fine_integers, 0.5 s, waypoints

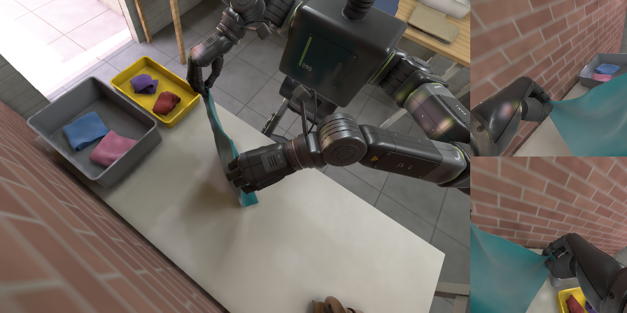R 410 -194 416, 34 15 -93, 86 -45 24, 0, tips 15 50 120, 28 54 125, 4 56 125, -12 50 121, -28 52 109. L 534 9 416, 7 -37 -93, -86 45 -24, 0, tips 15 -48 121, 16 -58 126, 3 -52 124, -12 -49 122, -28 -51 109. Base. Camera 713 95 892, -38 -21 -90, -60 79 7
41048,-19392,41557,25608,16208,5818,0,1519,5010,12029,2772,5366,12493,444,5585,12515,-1245,4980,12145,-2752,5180,10947,53361,857,41584,14812,-25622,5456,0,1450,-4801,12112,1646,-5803,12613,304,-5206,12386,-1235,-4900,12193,-2776,-5122,10900,0,0,0

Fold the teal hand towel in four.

45765,-22272,36789,25619,16066,5900,0,1962,7157,10726,1970,3769,11701,415,4685,12057,-1245,4975,12146,-2709,5251,10946,58014,-1987,36843,14795,-25629,5606,0,1888,-7206,10708,1999,-3572,11693,420,-4540,12045,-1235,-4895,12194,-2781,-5116,10900,0,14,-1
